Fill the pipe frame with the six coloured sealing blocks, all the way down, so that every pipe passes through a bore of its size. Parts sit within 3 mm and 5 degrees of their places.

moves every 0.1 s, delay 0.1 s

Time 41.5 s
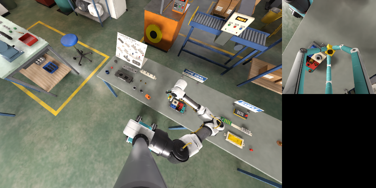C568 R582738333500600501539499592023t500487698i517510699m483510699e633678258

R552500455499511500500e522487433
R544499462500510500500
R534500470500508499500
R521499481
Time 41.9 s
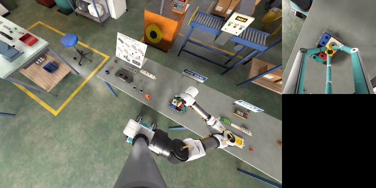C568 R596738321499600501549500587023t500487698i517510699m483510699e638675242

R511499489499502499500
R503499495499501500500
hold
hold
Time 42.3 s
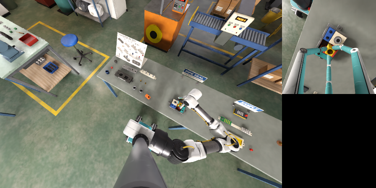C568 R601739317500600500552500586023t500487698i517510699m483510699e639673235

hold
R498502500501499499500
R498505500502498499500
R498509500i477489491m524490491
R498511500502499500500
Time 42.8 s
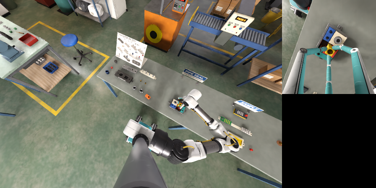C568 R601740317500600502550498586023t500487698i517510699m483510699e639674234

R498513500
R498515500
R498514499
R498511500t500510497i479492492m520491493
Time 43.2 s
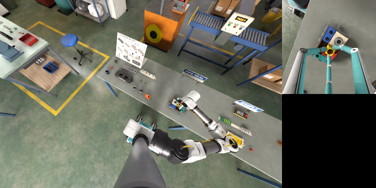C568 R601745318500600503550498586023t500487698i518510699m483510699e639675233

R498506500t500507498i482494494m517493494
Ri481494494
Rm519493494
Ri482493494
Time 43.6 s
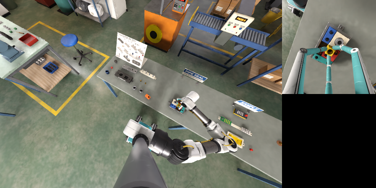C568 R600747318500600503550498586024t500487698i517511699m481510699e639676233

hold
Rt500506499i486494496m515495496
R499500499t500502500i495498499m505498499
R499501499t500499500i500501500m499500500
Ri501501500m499501500
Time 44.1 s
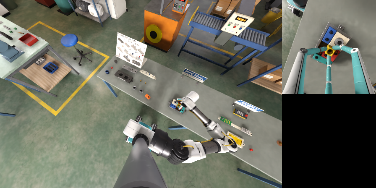C568 R600747318500600503550498586026t500486699i518511700m481510700e639676233

R499500500t500498499i501501499m499501499
R499498500t500498500i502501500m499501500
R498496500t500492500i504502500m496503500
R497489500t500486501i509505500m491506500
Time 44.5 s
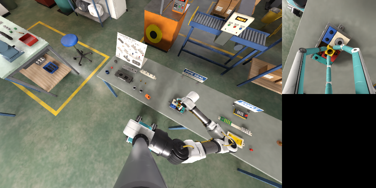C568 R601748318500600503550498586031t500484699i520513700m479511699e639676233

R493483502500499500500t500482501i513507500m487508500
R483477506500498500500t500484501i512506500m488507500
R471477510499497500500t500490500i506503500m494504500
R455483516499496500500t500495500m499501500
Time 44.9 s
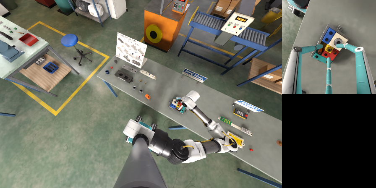C568 R599743318500600503550498587061t500465700i532519700m467519700e639676235

R442491521499495500500e489510548
R432498524499493500500e483514557
R428501526500493500500e477515561
R427504525499493500500
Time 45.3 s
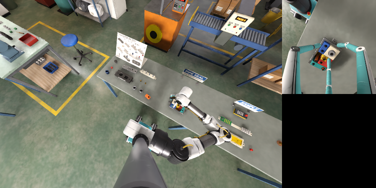C568 R579739326500600502544499590067t500460700i534520700m465520700e633680256

R427506526500493500500
R427507526500493500500e466504560
R427508526500493500500e464497559
R427508526500493500500e460496557
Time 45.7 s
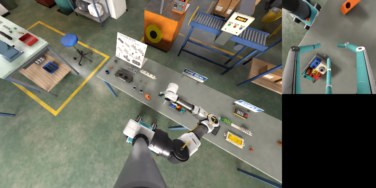C568 R555742334500600501536499593067t500460700i534520700m465520700e621682278

R428509525499493500500
R429509524500493500500
R433508523500493500500
R443506520500494501500
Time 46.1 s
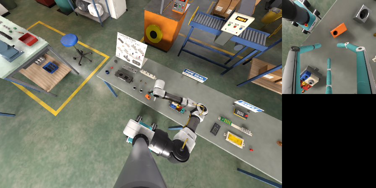C568 R531745343501600500528500596067t500460700i534520700m465520700e604684295

R455505516500496501500
R471503510
R483501505501498500500
R493500501501499500500
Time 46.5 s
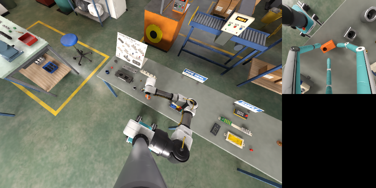C568 R518747347500600499524501597067t500460700i534520700m465520700e596685301

hold
hold
hold
hold
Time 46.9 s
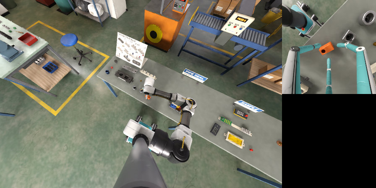C568 R516747348500600500523500597067t500460700i534520700m465520700e595685302

R499507500t500506500i495497500m505497500
R499515500t500511500i490494500m510494500
R499520500t500512500i489494500m511494500
R499518500t500513500i489494500m511494500
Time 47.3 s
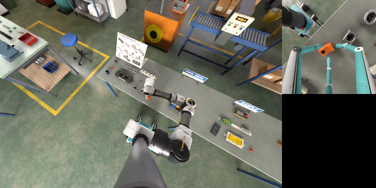C568 R516751348500600500523500597047t500470700i526515700m474515700e594687301

R499512500t500513500i489493500m511494500
Rt500502499i498498499m502499499
Rt500505498i493496498m507496498
Rt500511496i486492495m514492495
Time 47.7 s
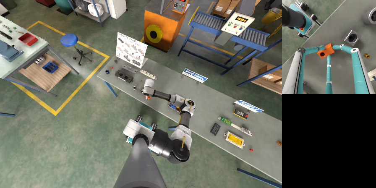C568 R516754348500600500523500597032t500477699i519511699m480512699e594689301

Rt500517495i480489493m520488493
R498500499
hold
Rt500514496m519488493
hold
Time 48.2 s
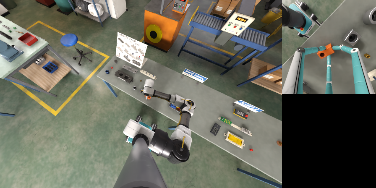C568 R516754348500600500523500597028t500480698i516510699m482511699e594689301

R498496499
R499490499
R502477498
R509463496e513478502
R521456490500499500500e528462498
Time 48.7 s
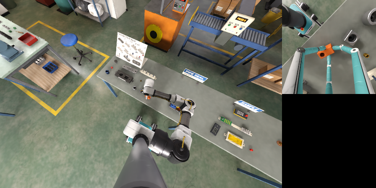C568 R517750348500600500523500597028t500480698i517510699m482511699e596686301

R536460483500497500500e541460487
R552471476500496500500e551470472
R564484470500495500500e556484456
R571493467499495500500e557491446
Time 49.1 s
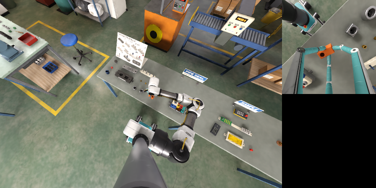C568 R530738342500600501520499598028t500480698i517510699m482511699e611675293

R573498466499494500500e556491438
R573500466499494499500
R573500466500494499500t500513496i483489493m518487493
R573500465499495499500
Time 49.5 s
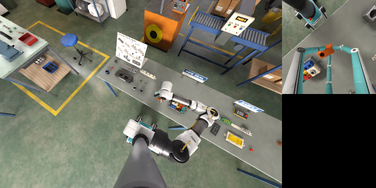C568 R554737331500600501513500599028t500480698i517510699m482511699e629672272

R573500466499495500500
R572500466499495499500
R570500468500495499500
R562500471500495499500
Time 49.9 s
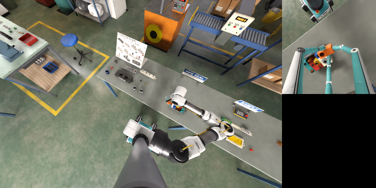C568 R579738320499600500507500600027t500480698i516510699m482510699e639668247

R551500476500496499500
R536500482
R521499490499498499500
R509499495
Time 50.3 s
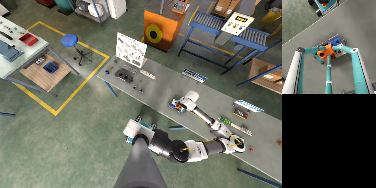C568 R596738312500600500503500600027t500480698i516510699m482510699e641665232

hold
R500498500
R499498500
hold
hold
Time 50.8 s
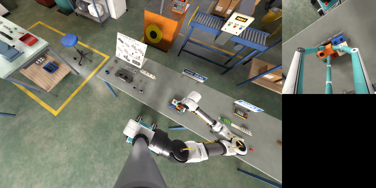C568 R598738312500600500502500600027t500480698i516510699m482510699e641665232

R497501500501499499500
R496504501502498499500
R496508501i484488493m519487492e500500497
R497510500
R498513500
